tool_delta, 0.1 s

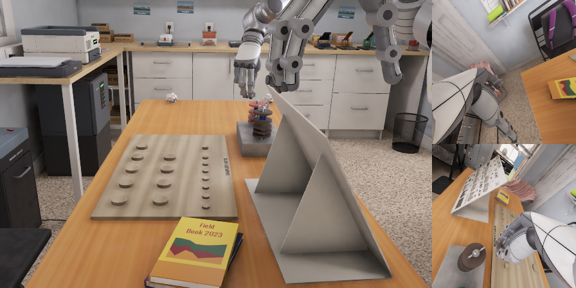R 103 259 1174, -1 100 -1, -36 -1 -93, 9, tips 16 36 135, 26 62 136, 7 61 135, -11 46 62. L 119 65 392, 0 100 0, 96 0 28, 104, tips 9 10 133, 25 -112 135, 6 -113 135, -11 -113 131. Base. Camera 453, 1 34 94, 100 -2 0

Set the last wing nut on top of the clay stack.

R491446502501500508491t501509497i499494498m500497499r500500500 L500500500500500500500 B500500500
